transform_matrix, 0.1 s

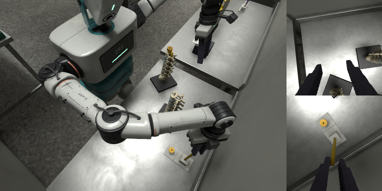R 621 -103 232, 15 -15 -98, 70 71 0, 20. L 435 260 365, 25 0 -97, 0 -100 0, 56. Base. Camera 495 -337 873, -28 43 -86, 82 58 2
right matrix: -0.695 0.703 0.151 0.621 0.687 0.711 -0.149 -0.103 -0.212 0.000 -0.977 0.232; gripper: 0.020
left matrix: 0.968 0.004 0.252 0.435 0.005 -1.000 -0.003 0.260 0.252 0.004 -0.968 0.365; gripper: 0.056
base: 0.000 0.000 0.000

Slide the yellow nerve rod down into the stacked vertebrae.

right matrix: -0.695 0.703 0.151 0.621 0.687 0.712 -0.149 -0.103 -0.212 0.001 -0.977 0.232; gripper: 0.000
